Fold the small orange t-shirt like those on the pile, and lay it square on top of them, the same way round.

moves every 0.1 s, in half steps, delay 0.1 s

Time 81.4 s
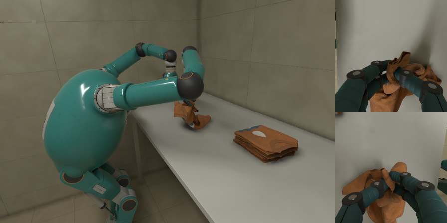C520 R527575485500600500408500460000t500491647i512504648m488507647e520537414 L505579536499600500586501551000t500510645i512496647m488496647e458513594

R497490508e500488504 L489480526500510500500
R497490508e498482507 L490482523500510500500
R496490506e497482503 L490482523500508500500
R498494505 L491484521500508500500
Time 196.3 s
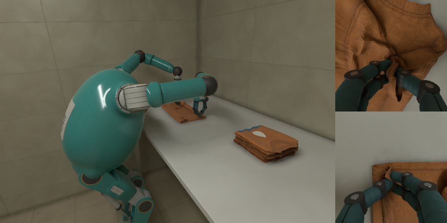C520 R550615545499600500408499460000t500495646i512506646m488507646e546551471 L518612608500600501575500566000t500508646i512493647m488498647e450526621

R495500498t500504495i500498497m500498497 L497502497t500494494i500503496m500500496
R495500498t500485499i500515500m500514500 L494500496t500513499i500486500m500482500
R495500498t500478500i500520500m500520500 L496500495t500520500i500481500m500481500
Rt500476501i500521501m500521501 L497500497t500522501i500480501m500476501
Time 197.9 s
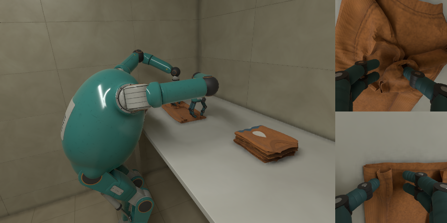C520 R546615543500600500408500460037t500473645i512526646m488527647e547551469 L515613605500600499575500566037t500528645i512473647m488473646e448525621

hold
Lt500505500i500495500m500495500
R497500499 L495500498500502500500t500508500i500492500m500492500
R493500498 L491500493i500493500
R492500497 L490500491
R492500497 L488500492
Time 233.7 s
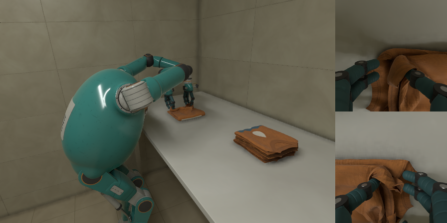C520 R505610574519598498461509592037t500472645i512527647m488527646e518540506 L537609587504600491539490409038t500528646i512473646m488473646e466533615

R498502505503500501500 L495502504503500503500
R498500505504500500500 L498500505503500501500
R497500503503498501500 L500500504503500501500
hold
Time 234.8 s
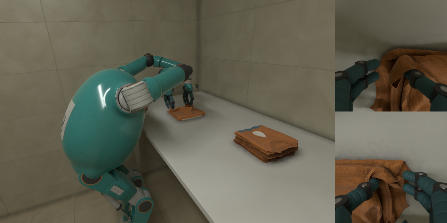C520 R504611576518598502460506592037t500472645i512527647m488527646e519541506 L536610589502600495540494408037t500528646i512473646m488473646e466532615

R493502516505500502500 L492500514505500502500
R492502518505500502500 L493500516505500502500
R492502518507500502500 L493500516505500502500
R492500518 L492500518505500502500
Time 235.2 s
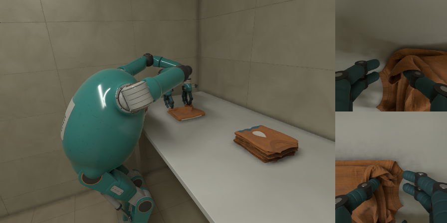C520 R502611580516599506460501592037t500472645i512527647m488527646e518542507 L535610592500600499540499408037t500528646i512473646m488473646e466532615

R491500521504500500500 L490500519
R492500523505500502500 L491500521503500501500
R491500521 L491500521504500500500
R493500516503500501500 L494500517504500500500e496490500
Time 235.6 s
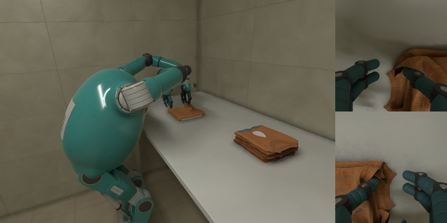C520 R500611584515598509460498592037t500472645i512527647m488527646e515543508 L533610597500600501540501408037t500528646i512473646m488473646e464532616

R495498510 L494500513503500501500e497492499
R497492508 L497494508
R498486505 L496490506
R498482505 L498482505
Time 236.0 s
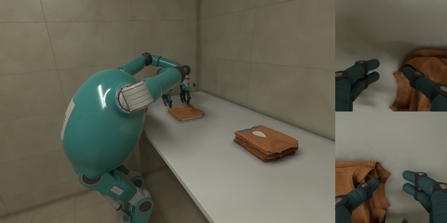C520 R499610587515598510460497592037t500472645i512527647m488527646e513544510 L532609600499600503540503408037t500528646i512473646m488473646e463531616

R499480503 L499482503
R499478503 L501480502
R501480502 L501482502
R500488500 L499488503
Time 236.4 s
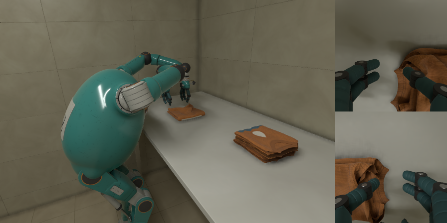C520 R499606587515598510460497592037t500472645i512527647m488527646e512542510 L532605600499600503540503408037t500528646i512473646m488473646e461529617

hold
hold
hold
R500498496t500496500i500504500m500504500e503492497 L502498495t500504500i500496500m500496500
R503496492e508490493 L505496490
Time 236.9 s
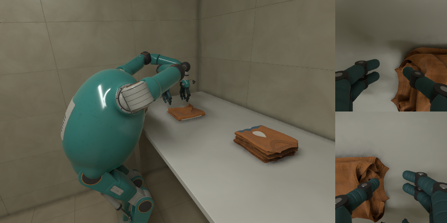C520 R499605587515598510460497592037t500472645i512527647m488527646e512541510 L531604600499600503540503408038t500528646i512473646m488473646e461529617

R506494487e512494493 L506496487
R505498485498500501500e513498490 L508498486m500499500
R507496484e515492488 L509494484
R507498484499500503500 L508498482498500501500
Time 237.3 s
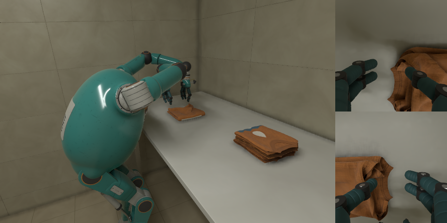C520 R500604584514598509460497592045t500469645i512530647m488530646e515539508 L533603597499600503540503408045t500532646i512470647m488470646e463528616

R506498483 L506498483
R508498482496500501500 L509500484497500499500
R507502480 L509500479
R509504479498500501500 L508504477497500497500
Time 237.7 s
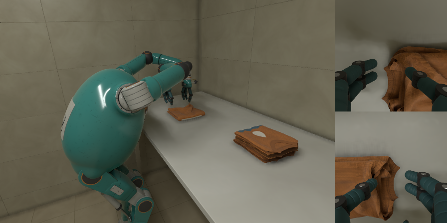C520 R502603580513599508460498592045t500468645i512530647m488530646e518538506 L535603594499600502540502408045t500532646i512470647m488470646e465528614

R509508479498500501500 L510506477497500497500
R507510480496500501500 L509510479497500497500
R506512487 L506512487497500497500
R502514495 L502516495
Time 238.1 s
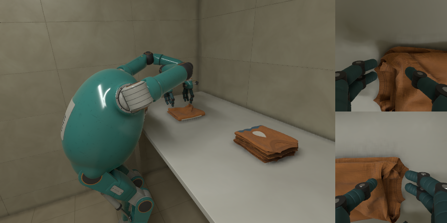C520 R503605576512599506460499592045t500468645i512530647m488530646e522539503 L536604589501600499540499408045t500532646i512470647m488470646e467529613

R499518503 L500518500499500498500
R496520506 L498520505
R497520508 L497522508
R495520510 L495522509
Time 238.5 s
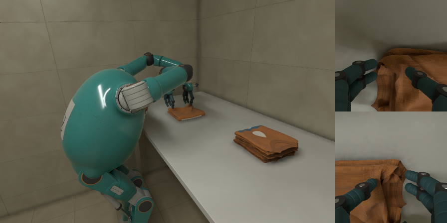C520 R503609576512599506460499592045t500468645i512530647m488530646e522541503 L536608589502600499540498408045t500532646i512469647m488470646e467531614

R495520510 L495520509
R497518508 L497516510
R497514508 L497514510
R497512508 L495512509
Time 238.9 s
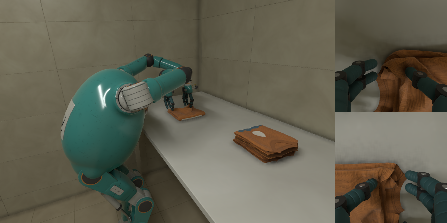C520 R502613578512599506460500592045t500468645i512530647m488530646e520544505 L536612591502600499540498408045t500532646i512469647m488470646e466533615

R497510508 L495512509
R497510508 L497510508
hold
hold
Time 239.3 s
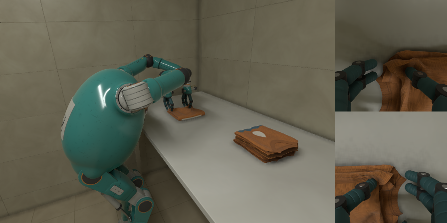C520 R501615580512599506460499592045t500468645i512530647m488530646e518546507 L535615593502600499540498408045t500532646i512469647m488470646e465534616

hold
Lt500499500
L500502500
R500504500 L500504500
L500506500
R500506500 L500506500
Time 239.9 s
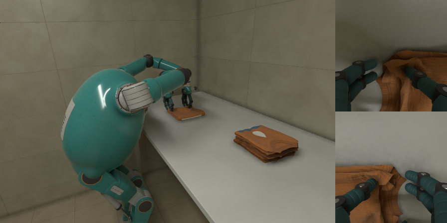C520 R501615580512599506460499592045t500468645i512530647m488530646e518546507 L535615593503600499540498408045t500532646i512469647m488470646e465534616

L500506500
R501504502t500501501 L500506500
L500506500
R500504500
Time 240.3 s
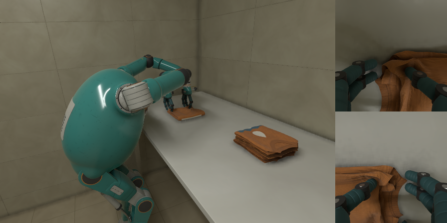C520 R501616580513599506460499592045t500468645i512530647m488530646e518546507 L535616592503600499540498408045t500531646i512469647m488470646e466534616

hold
R502504499 L499506503
R503504501
hold
L500506500
R500506500t500500499
Rt500499499 Lt500501500
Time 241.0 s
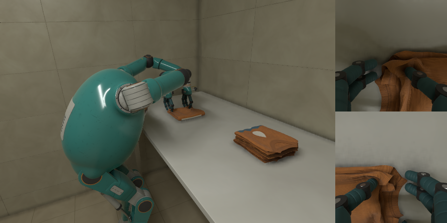C520 R502616580513599506460500592044t500469646i512530647m488530646e518547507 L535616592503600498540497408044t500531645i512469647m488470646e466535616

L499506503
R501504502
hold
hold
Rt500500501
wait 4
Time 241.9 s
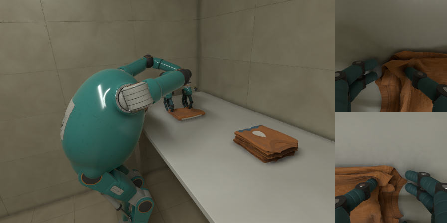C520 R502616580513599506460500592045t500469645i512530647m488530646e518547507 L535616592503600498539497408045t500531645i512469647m488470646e466535616

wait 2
R501506502496500500500 L498508501498500501500
R501506502491500499500 L499508503494500500500t500501501
R499506503491500499500 L499508503494498500500
R501506502491500499500 L501508502494498500500
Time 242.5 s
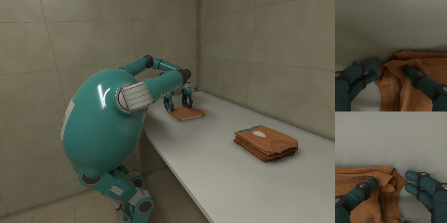C520 R502617580513599501461504592045t500469645i512530647m488530646e516547509 L535616593503600495540494408045t500532645i512469647m488470646e465535616

R500506500491500499500t500499501 L500508500494500500500
R500506500491500499500 L500508500496500500500
L501506502498500501500
Rt500499500 L498506501t500502501
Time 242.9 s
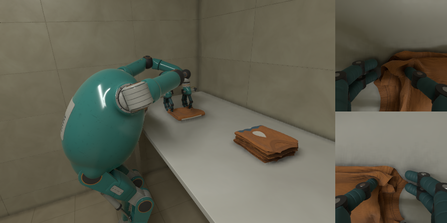C520 R502617580514599495461510591045t500469646i512530646m488530646e512548511 L535617592504599491540490409044t500531645i512470646m488470646e464536617

R500508500500500500500 L500508500
hold
R500506500
Rt500499500 Lt500502500
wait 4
Ri500501501
Li500500501
hold
Lt500502501
hold
Li500499500
Rt500505500i500496500m500495500 Lt500495500i500505500m500505500
Ri500495500
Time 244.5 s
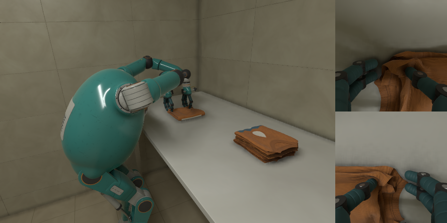C520 R502617580514599495461510592045t500468646i512530646m488530646e511548512 L535617593504600491540490409045t500532646i512470647m488470646e464536617

Rt500505500 L500506500t500495500i500505500
Rt500505500i500495500m500495500 Lt500495500i500505500m500504500
R500506500t500505500i500496500m500495500 Lt500495500i500505500m500504500
Rt500505500i500496500 L499508503t500495500i500505500m500504500
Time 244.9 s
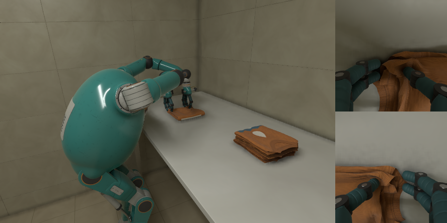C520 R502617580514599495461510592036t500472646i512526646m488525646e511548511 L535616592504599490540490409036t500528646i512475647m488475646e464536617

Rt500505500i500496500m500495500 Lt500494500i500505500m500504500
Rt500505500i500496500m500495500 Li500505500m500504500
R499508503t500505500i500496500 Lt500500499i500505500m500504501
Rt500506500i500496500m500495500 L497510503t500501500i500505500m500504501
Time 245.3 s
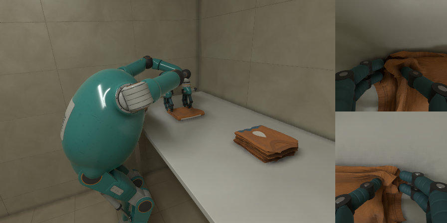C520 R502617580515599495461511592027t500476646i512521646m488520646e511548512 L535616592504599490540489409027t500524646i512481647m488479646e464536617

R499506503t500500499i500496500m500495500 Li500505500m500505500
Ri500496500m500495500 Li500506500m500506500
Ri500496500m500495500 Li500506500m500506500
Ri500496500m500495500 Li500506500m500506500
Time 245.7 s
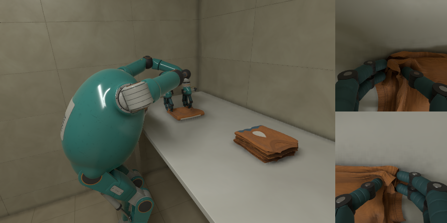C520 R502617580515599495461511591022t500477645i512517646m488515647e511548512 L535617592504599490540489409023t500526646i512487647m488484647e464536617

Rt500499501i500496500m500495500 Li500506500m500506500
Ri500495500m500494500 Li500506499m500507499
R500506500i500495500m500494500 L498508501i500507499m500507499
Ri500495500m500494499 Li500507499m500507499
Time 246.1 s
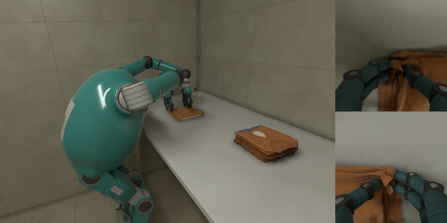C520 R502617580515599495461511591018t500476645i512513647m488510647e511548512 L535617592504599490540489409018t500526646i512492647m488490647e464536617

Ri500495500m500494499 Lm500506500
Ri500495500m500494500 Li500505500m500506500
Ri500494500m500495500 Lt500496499i500503499m500504499
Ri500494500m500496500 Lt500485496i500510495m500510495
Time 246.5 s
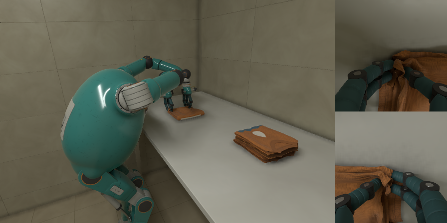C520 R502617580515599495461511591013t500476645i512508647m488504647e511548512 L535616592504599490540490409013t500527646i512497647m488495648e464536617

Ri500493499 Lt500476491i500517490m500517490
Rt500508498i500493497m500493497 L499508503t500474489i500518489m500518489
Rt500519494i500486493m500486493 Lt500478490i500516491m500514492
Rt500527488i500481488m500480488
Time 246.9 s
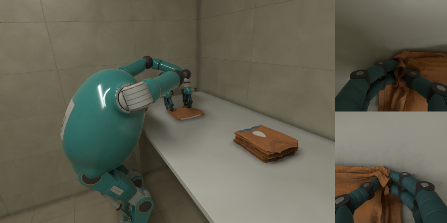C520 R502617580515599495461511591009t500476645i512503647m488501647e511548512 L535617592504599490540490409000t500519644i512503644m488502644e464536617

Rt500525489m500482489 L499508503
Ri500483490
Ri500484491
L499510503
R499508503
L499508503
hold
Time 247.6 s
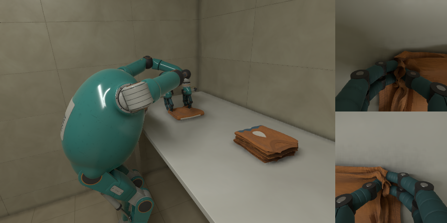C520 R502617580515599495461511592002t500480644i512500645m488498646e511548512 L535617592504599491540490409000t500519644i512503644m488502644e464536617

R498506501
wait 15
R500500500 L499502503
R500494500503500501500 L499496503503500501500
R500488500505500502500 L498488501505500502500
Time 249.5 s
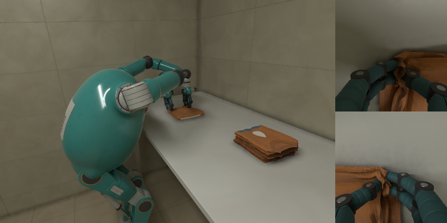C520 R502617580515599495461510591001t500481644i512500645m488498646e511548511 L535616592504599491540490409000t500519644i512503644m488503644e464536617

R500480500505500502500 L500482500
R501476497505500502500 L501478497504500500500
R501476497505498502500 L501474497506500500500
R503474497507498502500 L501474497506500500500
